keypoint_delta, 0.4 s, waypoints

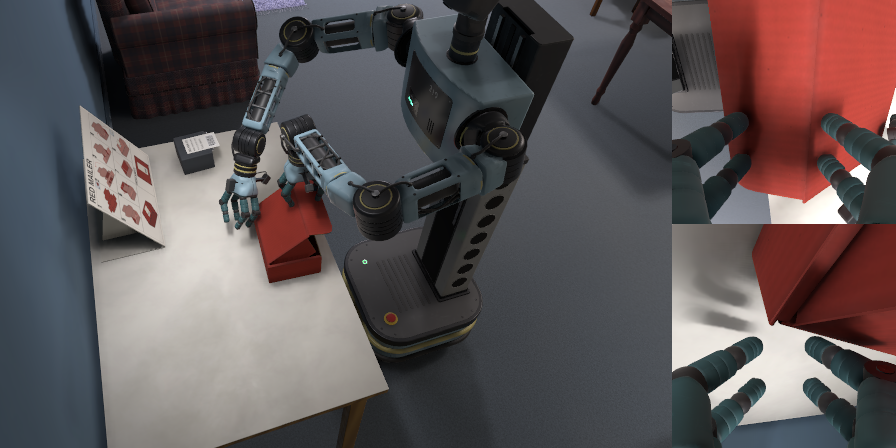R -210 1133 893, -16 86 -49, 73 -23 -64, 30, tips 19 -23 131, 19 23 131, -19 23 131, -19 -23 131. L -32 1036 909, 5 100 2, -96 5 -28, 53, tips 18 35 132, 19 -34 131, -19 -35 131, -19 36 131. Base. Camera 1839, 4 79 62, 100 -5 0

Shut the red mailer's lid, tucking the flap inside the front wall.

R506500504495501503501499496m500500500r500500500 L516509505469488490460509487t500499499i500500500m500500500r500498500 B500500500
